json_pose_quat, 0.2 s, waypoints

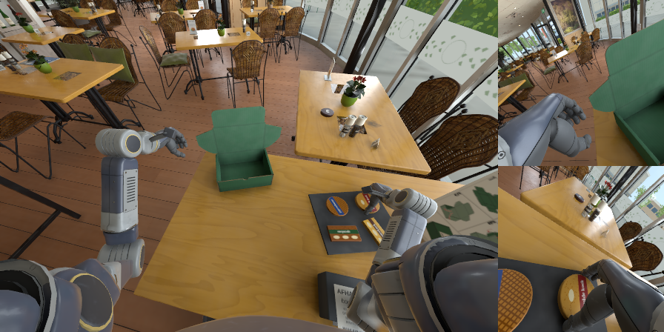R 398 -511 23, 0 0 -100, 89 -45 0, 90, tips 15 -6 125, 20 96 127, 4 101 125, -12 101 122, -28 100 104. L 553 221 209, 16 -27 -95, -99 -7 -15, 28, tips 15 -25 124, 21 -68 125, 4 -69 125, -13 -69 121, -28 -71 109. Base. Head -3 52. Camera 108 -4 658, 62 -3 -78, -5 -100 0
{"right": {"position": [0.398, -0.511, 0.023], "rotation": [0.001, 0.852, 0.524, 0.000], "gripper": 0.090, "thumb": [0.015, -0.006, 0.125], "index": [0.020, 0.096, 0.127], "middle": [0.004, 0.101, 0.125], "ring": [-0.012, 0.101, 0.122], "little": [-0.028, 0.100, 0.104]}, "left": {"position": [0.553, 0.221, 0.209], "rotation": [0.043, 0.714, -0.682, 0.152], "gripper": 0.028, "thumb": [0.015, -0.025, 0.124], "index": [0.021, -0.068, 0.125], "middle": [0.004, -0.069, 0.125], "ring": [-0.013, -0.069, 0.121], "little": [-0.028, -0.071, 0.109]}, "base": [0.000, 0.000, 0.000], "head": [-0.051, 0.900]}

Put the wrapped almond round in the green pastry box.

{"right": {"thumb": [0.015, -0.008, 0.124], "index": [0.021, 0.103, 0.125], "middle": [0.004, 0.092, 0.125], "ring": [-0.012, 0.093, 0.122], "little": [-0.028, 0.098, 0.105]}, "left": {"position": [0.553, 0.220, 0.209], "rotation": [0.041, 0.711, -0.685, 0.154], "thumb": [0.015, -0.026, 0.124]}, "head": [-0.049, 0.899]}
